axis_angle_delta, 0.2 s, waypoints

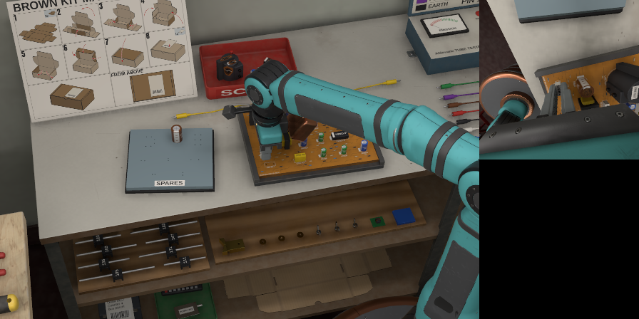R 473 304 865, 0 1 -100, 100 1 0, 9. Camera -687 559 2287, 62 -10 -77, -16 -99 1

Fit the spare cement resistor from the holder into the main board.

position: -0.3 -1.1 0.1; rotation: -0.94 0.06 0.33 0.3; gripper: 0.0
